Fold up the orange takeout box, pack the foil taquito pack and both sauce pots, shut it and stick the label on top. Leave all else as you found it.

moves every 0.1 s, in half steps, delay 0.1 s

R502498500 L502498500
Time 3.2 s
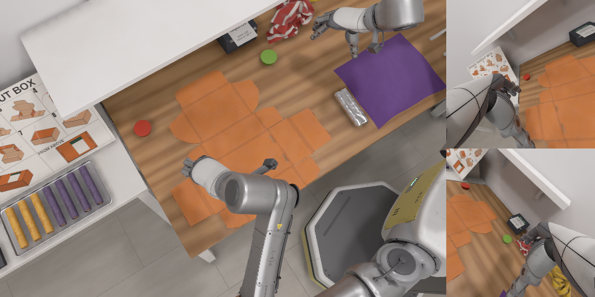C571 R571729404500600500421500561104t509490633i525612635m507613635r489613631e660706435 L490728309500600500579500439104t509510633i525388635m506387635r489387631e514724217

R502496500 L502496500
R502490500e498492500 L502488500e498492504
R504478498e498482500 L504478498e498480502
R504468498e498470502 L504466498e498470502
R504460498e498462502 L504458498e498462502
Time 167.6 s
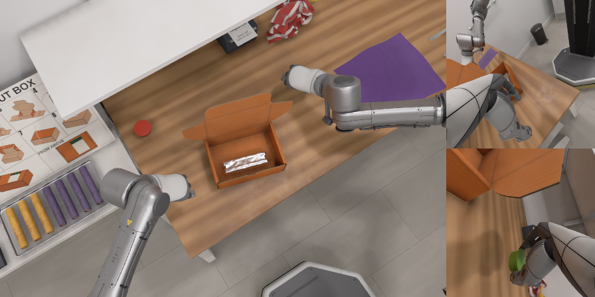C571 R553763394513583554407492535030t513517634i516579635m507548570r489546562e655711339 L462750302482598504405483472041t512488634i516410635m507453580r489457571e436701210

R543474398498528498500t500507499
R535472396498524498500t500507499
R515474396498514498500t500507499
R493472396t500507499
R459474408498490496500t500507499
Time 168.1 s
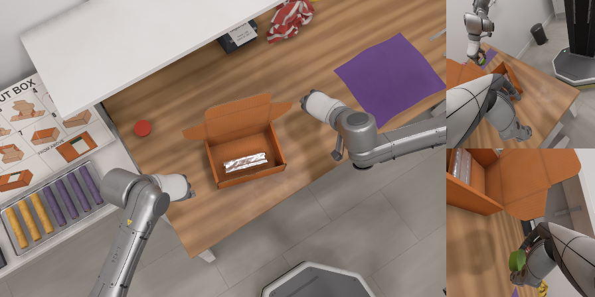C571 R563756369523584550416491554030t513517634i516579635m507548570r489546562e661711337 L462750302482598504405483472041t512488634i516410635m507453580r489457571e436701210

R430478424500476496500t500507499e434504518
R410482441500466496500t500507499e426500518
R404486455498462498500t500506500e434496516
R400494465498462500500t499506500e432500512
R398504473498464500500t499507500
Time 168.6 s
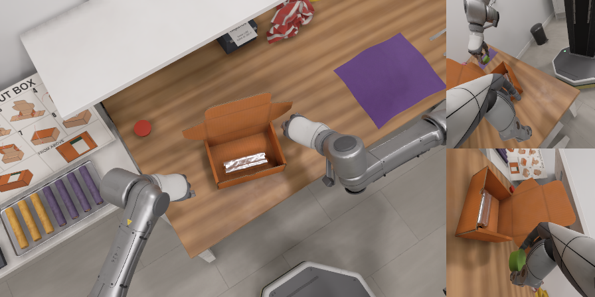C571 R545751351514583553407493536030t513517634i516579635m507548570r489546562e646713341 L461750302482598504405483472041t512488634i516410635m507453580r489457571e436701210

R404516483500468502500t500507499
R414526490500474502500t500507499
R428530496500482502500t500507499
R442530498500486502500t499507499
R464522500t499507499
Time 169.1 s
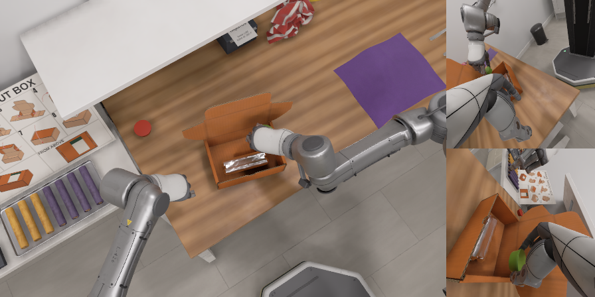C571 R521755347501583555401494512030t513517634i516578635m507548570r489546562e630716342 L461750302482598504405483472041t512488634i516410635m507453580r489457571e436701210

Rt499507499
Rt499507499
Rt499507499
Rt499507499
Rt499507499
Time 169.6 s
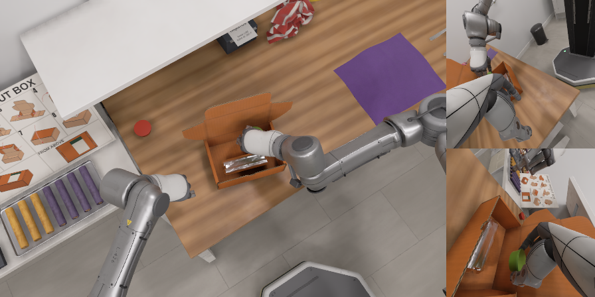C571 R516758347499583555401493509030t513517634i516578635m507548570r489546562e627718341 L462750302482598504405483472041t512488634i516410635m507453580r489457571e436701210

R502500500t499507499
R502500504t499507499
Rt499507499
Rt499507499
Rt499507500
Rt499507500
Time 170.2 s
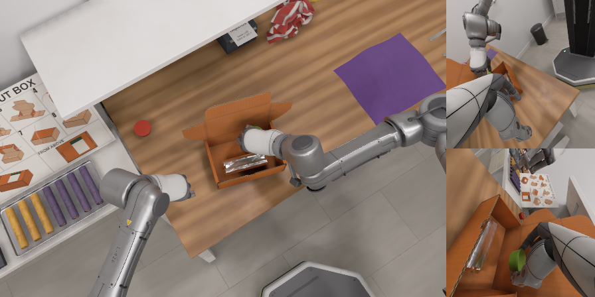C571 R516759348499583555401493509030t513517634i516578635m507548570r489546562e627718341 L461750302482598504405483472041t512488634i516410635m507453580r489457571e436701210

R502502500t499507499
R502522502t499507499
R500546506500498500500t499507499e500520494
R500556506t499507499
R502554504t499507499
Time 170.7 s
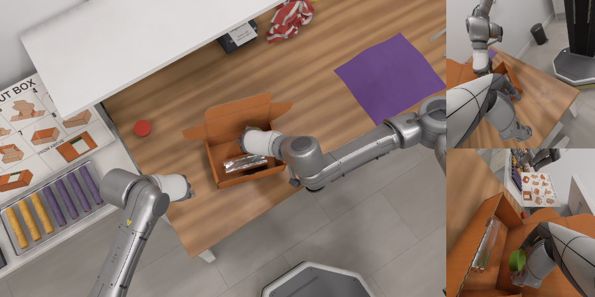C571 R516763349499583555401493508030t513517634i516578635m507548570r489546562e627720340 L461750302482598504405483472041t512488634i516410635m507453580r489457571e436701210

R502550502t499507499
R502546500500500500500t499507499
R502538498t499507499
R502526498t499507499
R502514498t499507499
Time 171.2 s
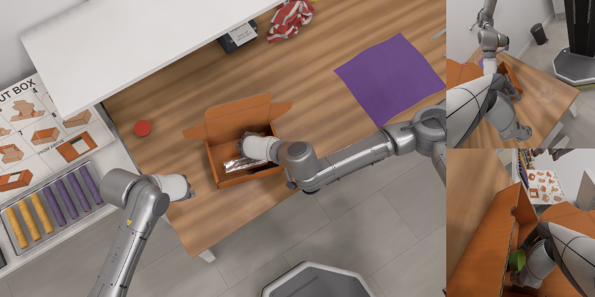C571 R516777350499584555401493508030t513517634i516578635m507548570r489546562e628729337 L461750302482598504405483472041t512488634i516410635m507453580r489457571e436701210

Rt499507499
Rt499507500
Rt499507500
Rt499505499i501495499 L500500500502498500500t499502500i500498500
Rt500502500i500498500 L488508514506486506500i500497500
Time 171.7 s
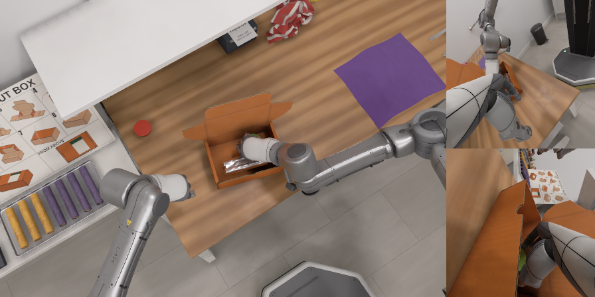C571 R516778350499584555401493508030t513517634i516578635m507548570r489546562e628729337 L461750302482598504405483472041t512488634i516410635m507453580r489457571e436701210

Rt500500499i500501500 L474518526510476512500i500498500
Rt500499500 L466522534514470514500t500501500
Ri500501500 L466522534516466512500t500501500
Rt500499500i500501500 L466520534518466512500
R504494498t500497500i500503500 L466520532518466510500
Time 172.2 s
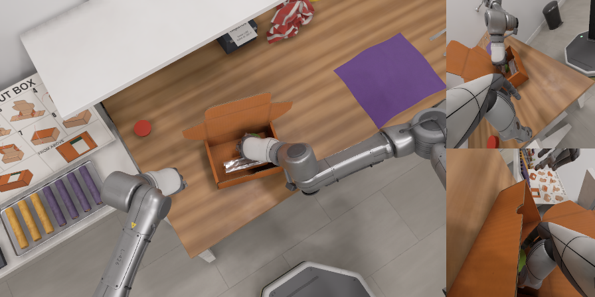C571 R516778350499584555401493508033t513515634i516580636m507548570r489546562e628729337 L454755309472596507416479450044t512490634i516408635m507453580r489457571e436705209

R504476498t499494500i500508500m500499503r500499503 L466518532518466510500
R502454500i500509500m500499506r500499505 L466518532520466508500
R502438496m500499508r500498507 L466516532520468508500
R504430492t500500501m500500506e494454516 L466516530522468508500
R504420488t500502500m500500504r500499504e494448518 L466514528522468506500
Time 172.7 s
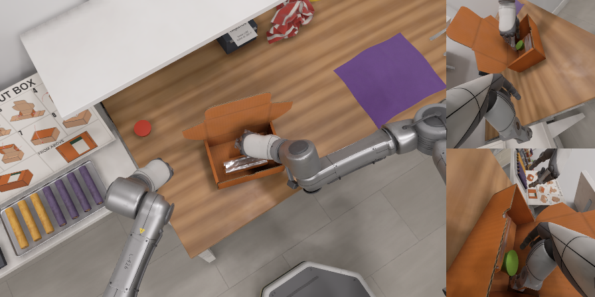C571 R516771350499583555401493508042t512509634i516589636m507547575r489544567e628725339 L445760317464592511434483427044t512491634i516408635m507453580r489457571e437710208

R506418486e494446518 L468514526522470506500
R506436486500492496500m500500502e500454514 L474510522518474504500
R508456490500486494500t500501500m500500501e506456512 L482508518516480504500
R510468492498482492500e510458510 L486504514514484502500
R512464492496480492500 L488506512512486502500
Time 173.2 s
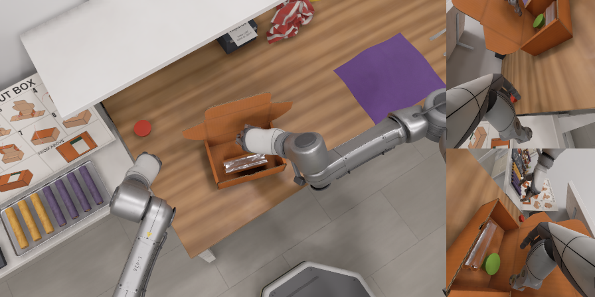C571 R517754347497583555400495503041t512511634i516590636m507547580r489543571e628713343 L437763324457589516454494411044t512491634i516408635m507453580r489457571e439718207

R516436494492478494500 L490500506508492502500
R524406496486476498500
R530388498480478502500
R532382498474480504500
R530380500472484504500
